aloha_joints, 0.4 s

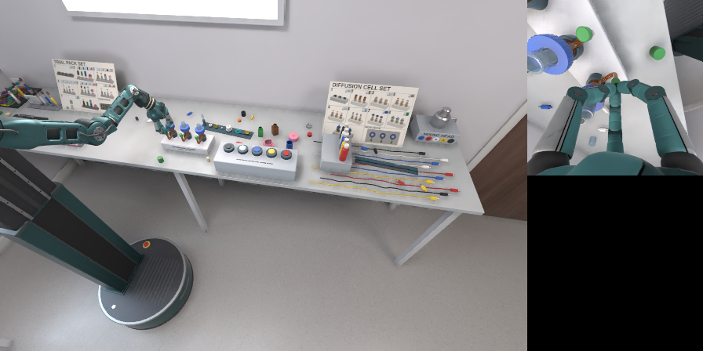R joints -88 41 55 -33 -73 -121, 157 550 132, 0 0 -100, -85 -53 1, 1, tips 0 -7 151, 11 6 151, -6 3 151. Torso joints 835. Base. Camera 888 -295 986, -16 60 -79, 98 21 -3
[-1.535, 0.708, 0.959, -0.583, -1.282, -2.110, 0.01, 0.000, -0.007, 0.151, 0.011, 0.006, 0.151, -0.006, 0.003, 0.151, 0.835, 0.000, 0.000, 0.000]

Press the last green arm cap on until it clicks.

[-1.535, 0.709, 0.958, -0.584, -1.280, -2.108, 0.04, 0.000, 0.005, 0.143, -0.010, -0.006, 0.138, 0.013, -0.008, 0.137, 0.835, 0.000, 0.000, 0.000]
